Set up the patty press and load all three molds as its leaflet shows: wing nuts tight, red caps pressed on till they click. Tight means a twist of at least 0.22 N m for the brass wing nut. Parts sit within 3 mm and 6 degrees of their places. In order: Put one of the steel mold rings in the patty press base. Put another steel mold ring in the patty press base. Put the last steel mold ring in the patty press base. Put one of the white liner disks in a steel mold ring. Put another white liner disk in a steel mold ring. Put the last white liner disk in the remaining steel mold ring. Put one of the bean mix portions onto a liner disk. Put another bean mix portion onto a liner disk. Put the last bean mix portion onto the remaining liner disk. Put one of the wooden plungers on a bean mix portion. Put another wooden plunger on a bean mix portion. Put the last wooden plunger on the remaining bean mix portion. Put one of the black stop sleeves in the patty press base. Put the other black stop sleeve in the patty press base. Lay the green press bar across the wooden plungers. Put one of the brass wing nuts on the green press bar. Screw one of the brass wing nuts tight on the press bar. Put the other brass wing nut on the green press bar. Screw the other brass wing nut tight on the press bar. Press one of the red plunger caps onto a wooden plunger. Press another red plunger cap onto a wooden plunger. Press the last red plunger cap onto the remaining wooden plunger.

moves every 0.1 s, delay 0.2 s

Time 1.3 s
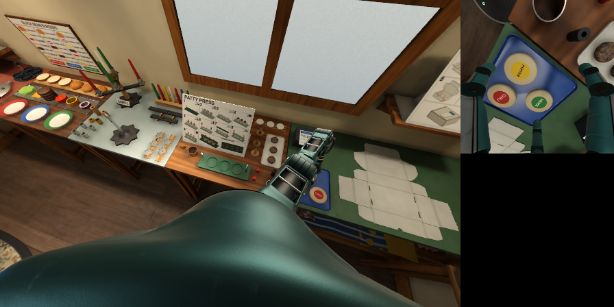C559 R592682329500600500517500599148t500416653i573542653m427542653e552606300

hold
R507500500503499498500t500506500i495497500m505497500
R516500498508497496500t500512500i490494500m510494500
R525501490512494495500t500511500i490494500m510494500
R530500478513490494500t500509500i491495500m509495500
R529500465511488493500t500506500i491495500m509495500
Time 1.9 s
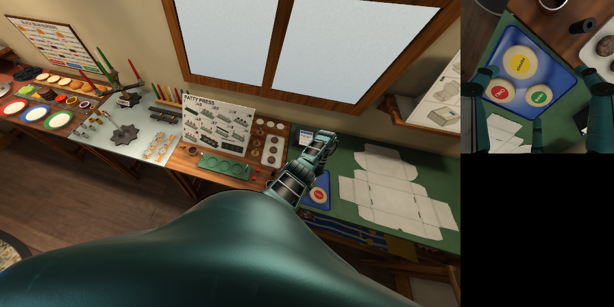C559 R597682328504600508513491599134t500425653i565538653m435538653e552610296

R523501455508488493500t500505500i491495500m509495500
R515502450504488495500t500505500i491495500m509495500
R507504448501488496500t500507500i491495500m509495500
R500506448499489496500t500508500i491495500m509495500
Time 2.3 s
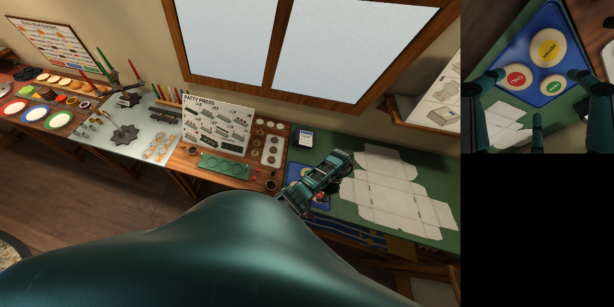C559 R608682313510597524494476597112t500433653i554531653m446531653e548624280

R495506448498489497500t500508500i490494500m510494500
R490506449496490498500t500508500i490494500m510494500
R486506449495491499500t500508500i496498500m504498500
R483505450494491500500t500508500i496498500m504498500
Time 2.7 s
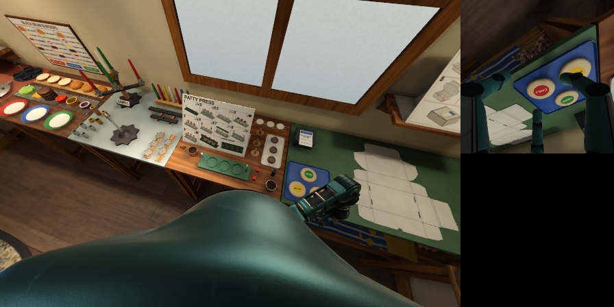C559 R608684289510596524476478595089t500443653i543525653m457525653e541634266

R480504452494491500500t500509500
R477504453493492501500t500503499i493496498m507496498
R475503454492492501500t500515497i478487494m522487494
R473501456492492502500t500502500i499499500m501499500
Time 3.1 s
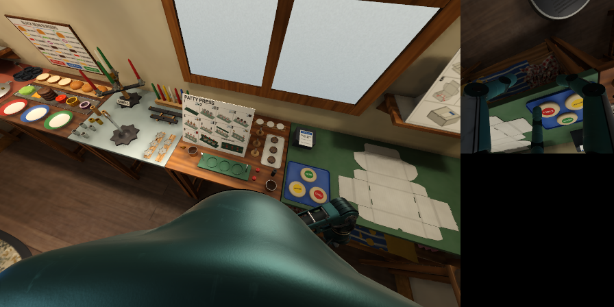C559 R600687267507598517463486592074t500453653i539522653m461522653e529640256

R471500457492493502500t500501501i506503502m494503502
R472499460492493502500t500496501
R473498465492494503500
R481498477494496503500i502501500m498501500
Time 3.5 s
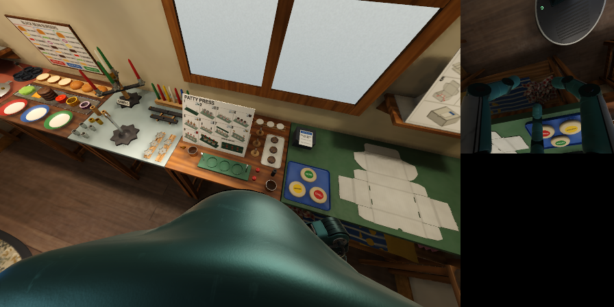C559 R586687245502600505452497587067t500457653i535520653m465520653e513644249

R492499491
hold
hold
hold
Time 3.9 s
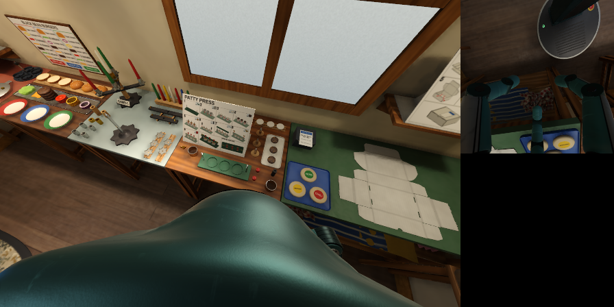C559 R581686239500600500448500586070t500457652i537522653m463522653e508645248

hold
B500500503
B500500512
B500500525
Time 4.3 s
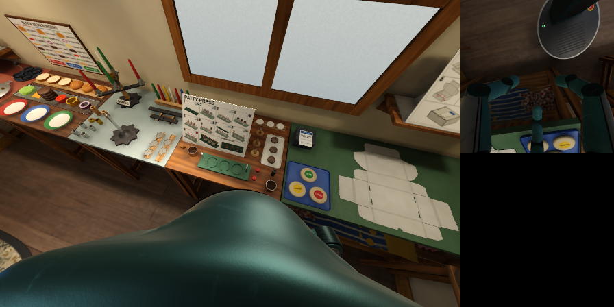C559 R581686239500600500448500586070t500457652i537522653m463522653e509645248

B500500537
B500500547
R499500501 B500500555
B500500563
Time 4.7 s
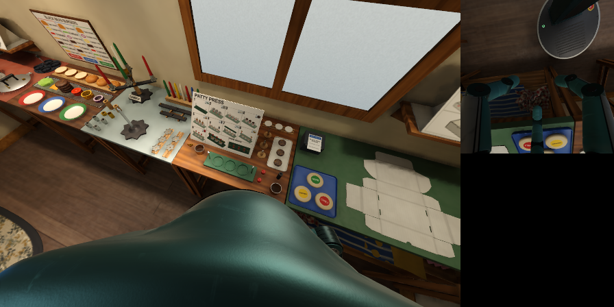C559 R581686239500600500449500586070t500457652i537522653m463522653e509645248

B500500569
B500500573
B500500575
B500500576
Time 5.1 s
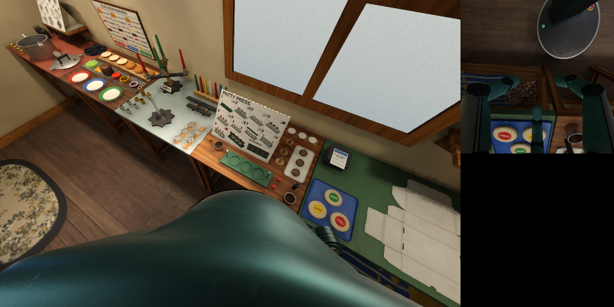C559 R581686239500600500449500586070t500457652i537522653m463522653e508645248

B500500574
B500500570
B500500565
B500500558
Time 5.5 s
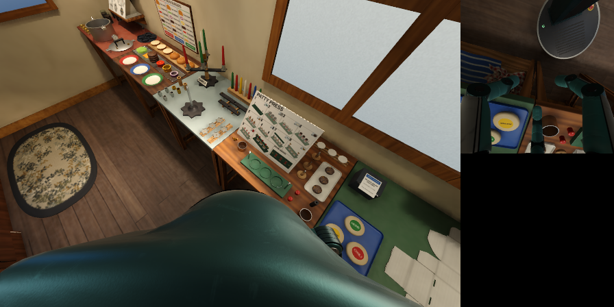C559 R581686239500600500449500586070t500457652i537522653m463522653e509645248

B500500549
B500500538
B500500527
B500500516
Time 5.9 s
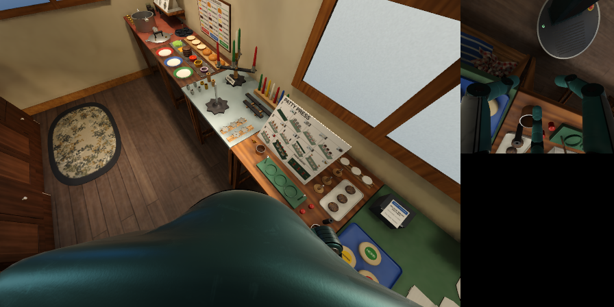C559 R581686239500600500449500586070t500457652i537522653m463522653e509645248

R501500499 B501500503
B507500488
B516500472
R500500501 B525499458
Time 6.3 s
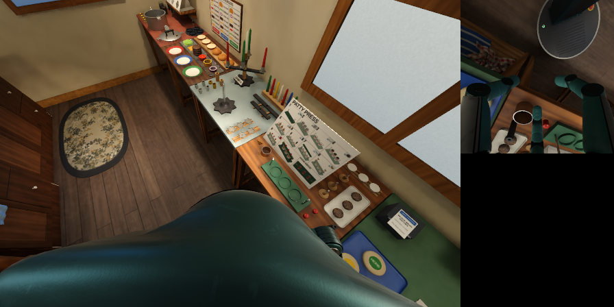C559 R581686239500600500449500586070t500457652i537522653m463522653e509645248

B533498446
B539498438
B542498433
R501500500500501500500 B543497430
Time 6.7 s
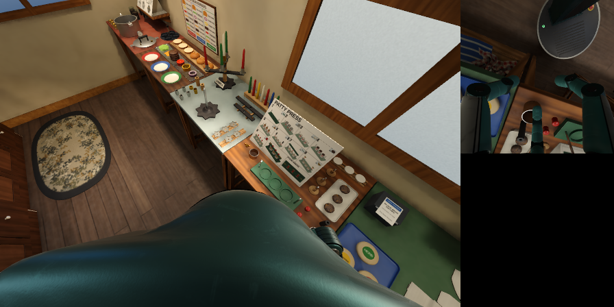C559 R581686239500600500449500586070t500457652i537522653m463522653e508645246

B542497430
B539498437
B534498446
B527498456
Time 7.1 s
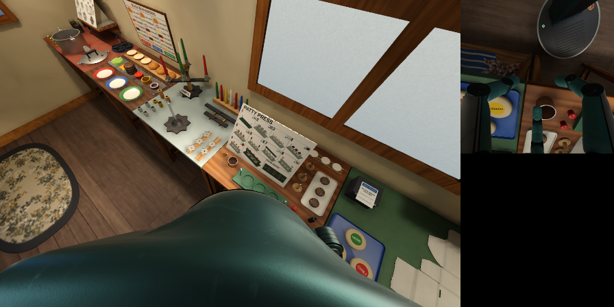C559 R581686239500600500449500586070t500457652i537522653m463522653e509645247

B519499470
B509499486
R499500498
hold
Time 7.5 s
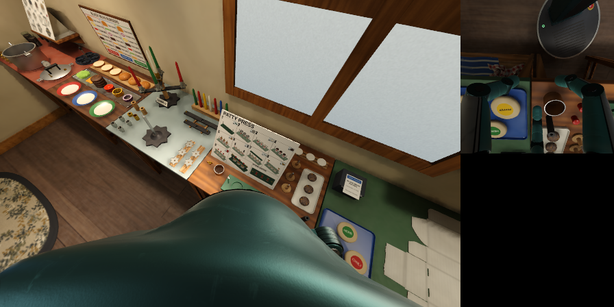C559 R581686238500600500449500586070t500457652i537522653m463522653e508645247

R499500499500499500500
hold
R501500502
hold
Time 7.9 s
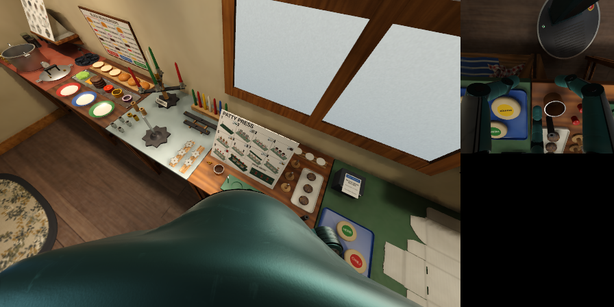C559 R581686239500600500449500586070t500457652i537522653m463522653e509645248

hold
hold
R499496507500497500500 B500500500
R499493517500494500500
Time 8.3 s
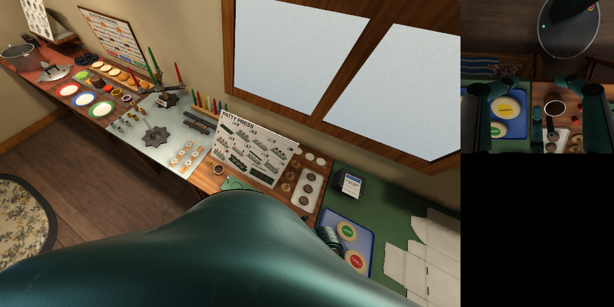C559 R581686239500600500449500586070t500457652i537522653m463522653e508645248

R499498528500490500500
R499506536500488500500
R498512537500487500500
R499513534501488500500
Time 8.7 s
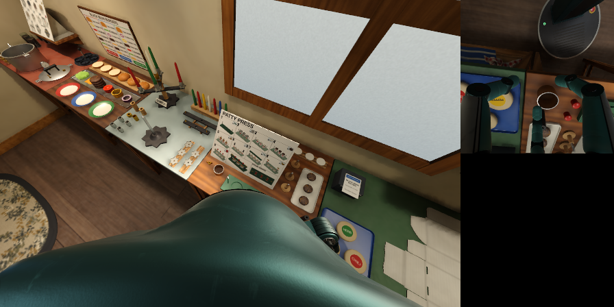C559 R581685248500600499439500579070t500457652i537522653m463522653e508645248

R499511527501490500500
R499509520501493500500
R500505511501496500500
hold
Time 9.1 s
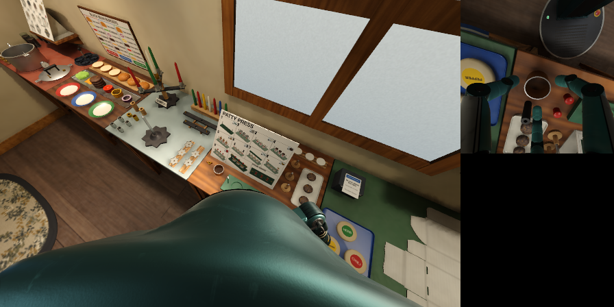C559 R580690262500600499427501568070t500457652i537522653m463522653e508645249

R500500500
hold
hold
hold
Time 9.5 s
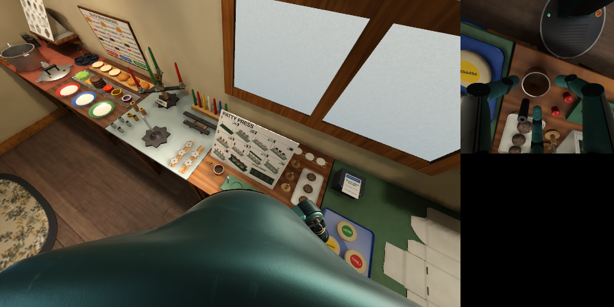C559 R580691263500600500425500566070t500457652i537522653m463522653e507645249

R501505499
R502511498
R501514499
R500514500
R500513500
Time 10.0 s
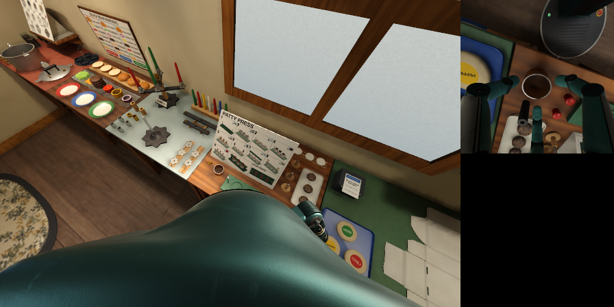C559 R581695263500600500425500566070t500457652i537522653m463522653e507645249

R500510500
hold
hold
hold
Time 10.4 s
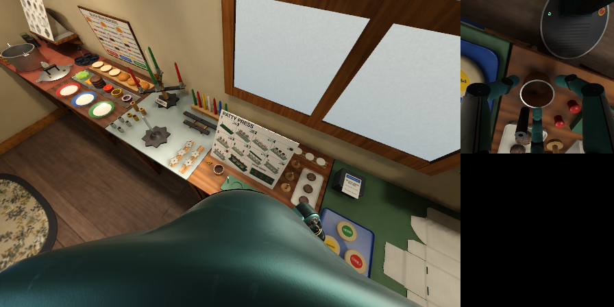C559 R581699263500600500425500566070t500457652i537522653m463522653e507645249

Rt500505500i495497500m505497500
hold
Rt500505500i495497500m505497500
Rt500505500i495497500m505497500
Rt500505500i495497500m505497500
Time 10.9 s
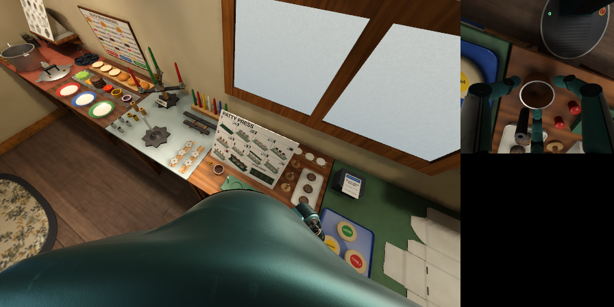C559 R581699263500600500425500566063t500460652i534520653m466520653e507645249

Rt500505500i495497500m501500500
Rt500502500i496498499m504498499
Rt500506498i491495497m510494497
Rt500510496i486492494m516491494
Rt500511496i485492494m516491494
R498494502500499500500
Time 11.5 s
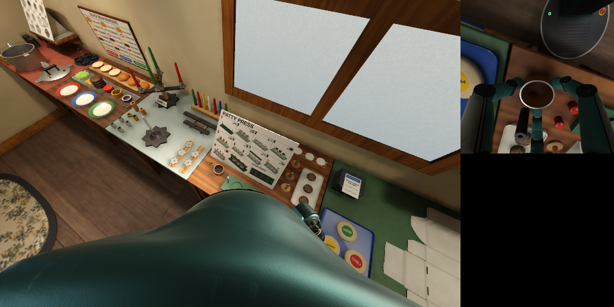C559 R581700263500600500425500566053t500465652i530517653m470518653e507645249

R493482506500497500500
R487471512500493500500
R479465520500488500500
R475463524500485500500
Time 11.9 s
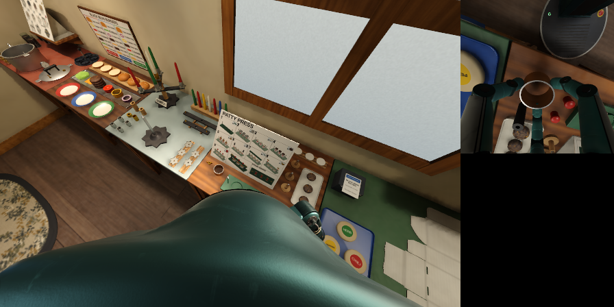C559 R579694265500600500423500564053t500465652i529517652m470517652e506645249

R473463525500485501500
R473464526500485501500
R472465528500484501500
R471473529500483501500
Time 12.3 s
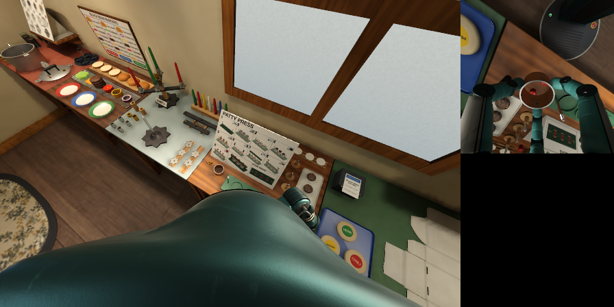C559 R566676277501600499410501543053t500465652i529517652m470517652e503645247

R469486530500483501500
R468499531501482501500
R468508531501482501500
R474521525500485501500
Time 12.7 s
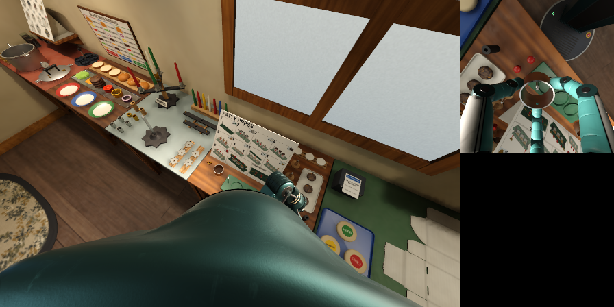C559 R553669290501600499402501518053t500465652i529517652m470517652e503645246

R483537517500490501500
R490541510501494501500
R494535506501497500500
R496523503501498500500
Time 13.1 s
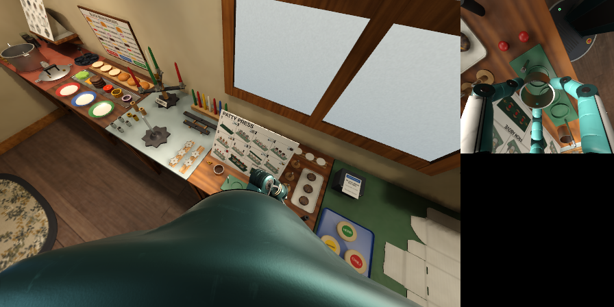C559 R544682298500600499400500501053t500465652i529517652m470517652e501645241

R498510501
hold
hold
hold
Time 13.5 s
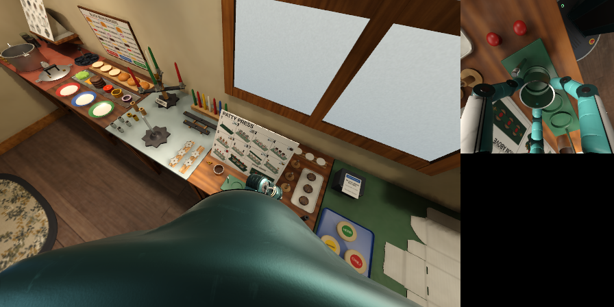C559 R543689299500600499400500499053t500465652i529517652m470517652e500645240

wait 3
R500505501
R500510501
R500511501
R500510500
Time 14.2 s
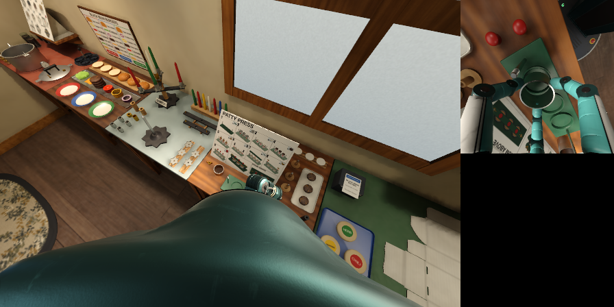C559 R543690299500600499400500499053t500465652i529517652m470517652e500645240

R500508500
R500506500
R500503500
hold
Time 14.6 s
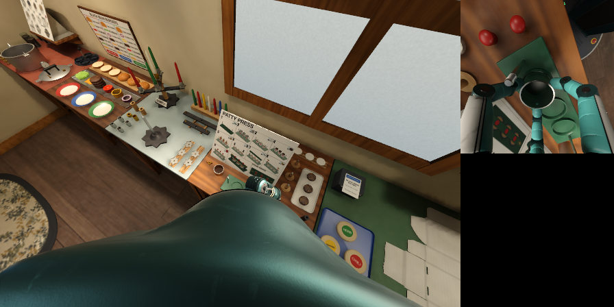C559 R543695299500600499400500499053t500465652i529517652m470517652e500644239

hold
R500500500t500505499i493496498m507495498
Rt500499500i499500500m501500500
Ri501500500m499500500
Rt500499500i501501500m499501500
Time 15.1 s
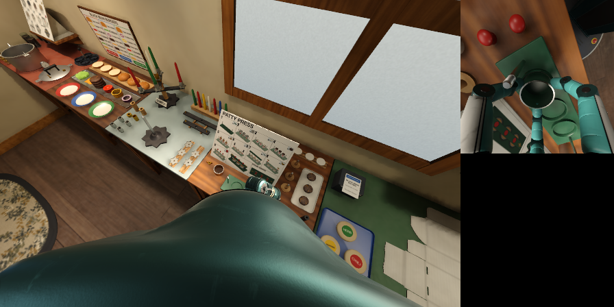C559 R543695299500600500400500499055t500464652i530518653m469518653e500644239

Rt500498500i502501500m498501500
Rt500497500i502501500m498501500
Rt500493500i506503500m494503500
Rt500495500
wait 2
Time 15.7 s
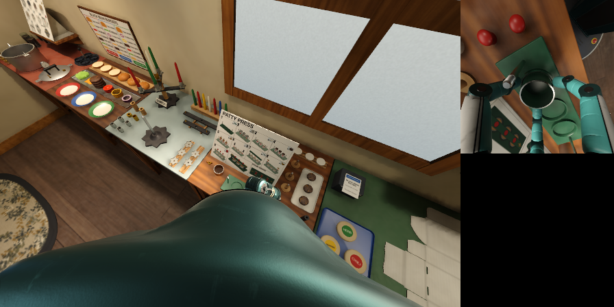C559 R543695299500600499400500499065t500459652i535520653m465520653e500644239

R500493500
R500482500
R500474500
R501470501
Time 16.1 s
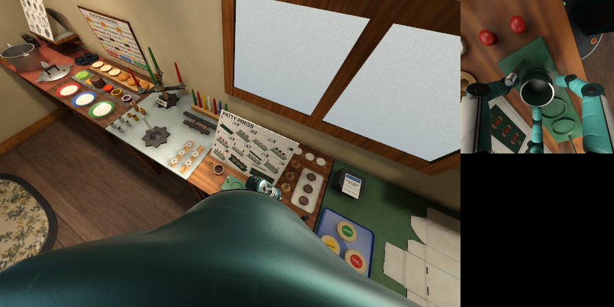C559 R543693299500600500400500499070t500457652i537521653m462522653e500644239

R509473505500503501500
R522481511501508501500
R534487516502512502500
R542490517502515502500
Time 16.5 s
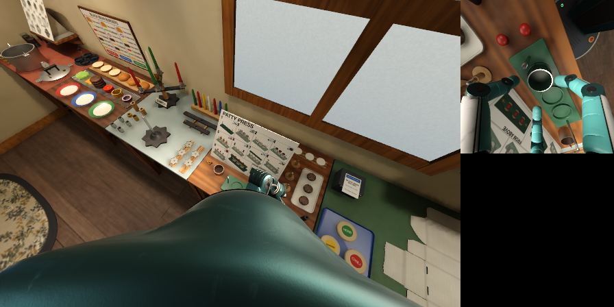C559 R548680302499600501400499505070t500457652i537521653m462522653e503645247

R547491515502516502500
R548492511502515501500
R548493508502515501500
R548493507503515501500
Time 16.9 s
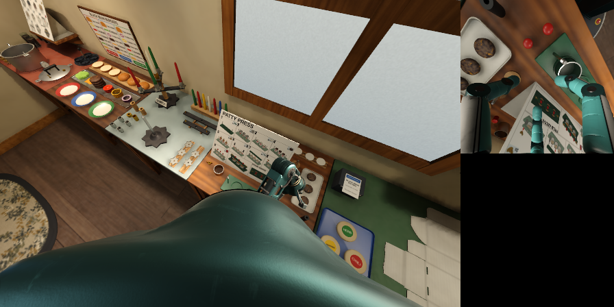C559 R565676307496600504403495525070t500457652i537521653m462522653e511644259

R545493506503513501500
R539495504502511501500
R527496502501508501500
R511498501
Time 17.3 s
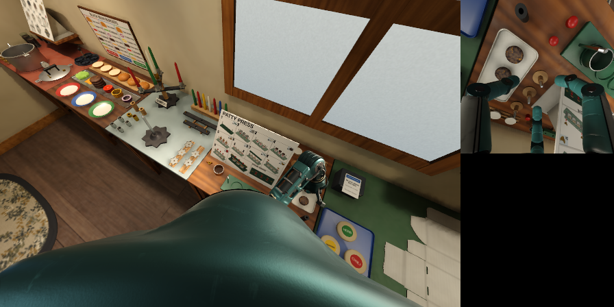C559 R585674310495599509411491544070t500457652i537521653m462522653e526639270

hold
hold
hold
hold
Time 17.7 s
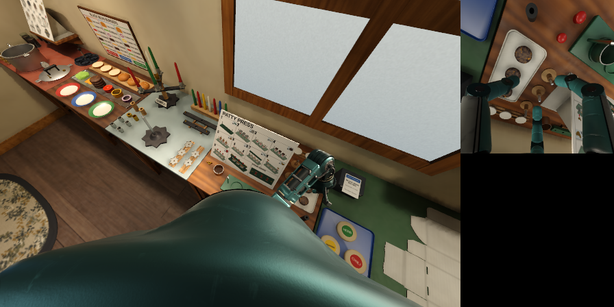C559 R590673311495599510413491549070t500457652i537521653m462522653e532636272

R501500500
hold
B501500500
B503500500
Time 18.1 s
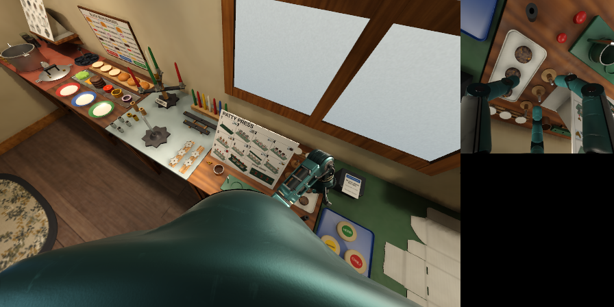C559 R590673311495599510413491549070t500457652i537521653m462522653e531636272

B504500500
B504500500
B505500500
B506500500
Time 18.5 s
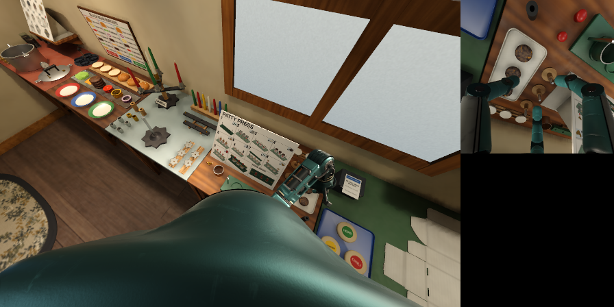C559 R590673311495599510413491549070t500457652i537521653m462522653e531636272

B507500500
B507500500
B508500500
B509500500
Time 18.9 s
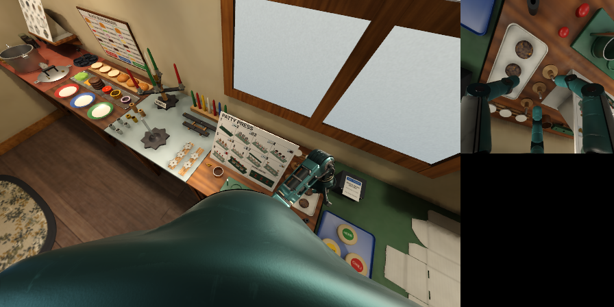C559 R590673311495599510413491549070t500457652i537521653m462522653e531636272

B509500500
B509500500
B510500500
B510500500
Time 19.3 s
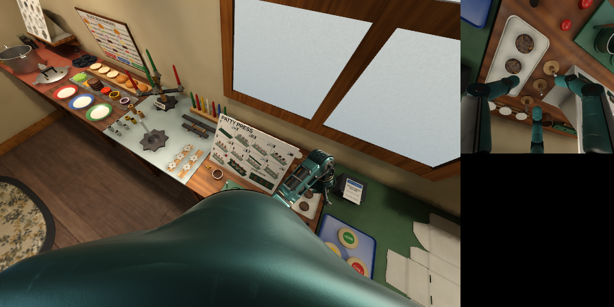C559 R590673311495599510413491549070t500457652i537521653m462522653e531636272

B510500500
B511500500
B511500500
B510500500
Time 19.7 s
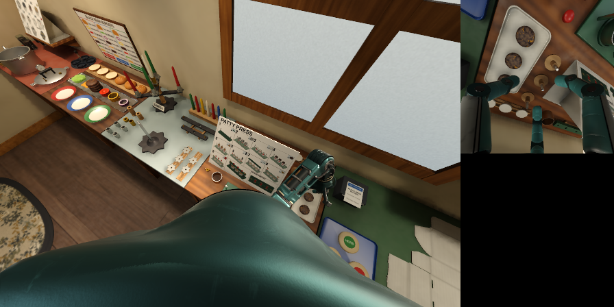C559 R590673311495599510413491549070t500457652i537521653m462522653e531636272

B510500500
B510500500
B510500500
B510500500
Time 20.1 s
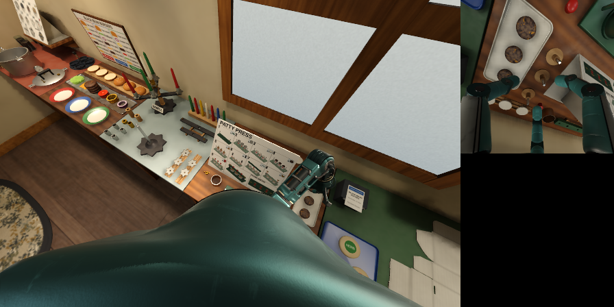C559 R590673311495599510413491549070t500457652i537521653m462522653e531636272

B509500500
B508500500
B508500500
B507500500
